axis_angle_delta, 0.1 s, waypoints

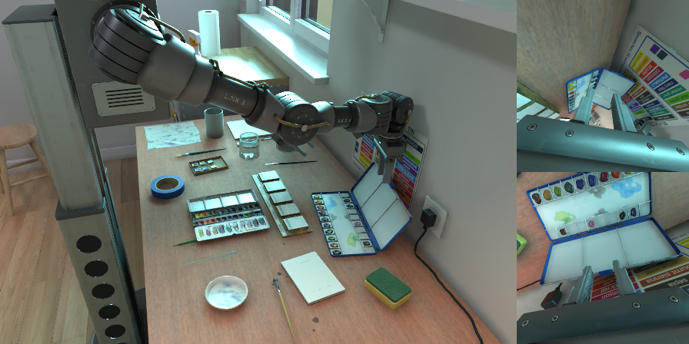R 706 -167 166, 4 -1 -100, 22 98 0, 34. L 587 114 119, 54 -66 -52, 67 -5 74, 29. Base. Camera 94 -1004 786, 23 82 -53, 96 -28 0

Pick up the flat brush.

right position: -1.1 0.5 0.5; rotation: 0.37 0.93 0.00 0.9
left position: 0.1 0.4 -0.2; rotation: 0.01 0.46 0.89 5.4; gripper: 4.0
base: 0.0 0.0 -0.1
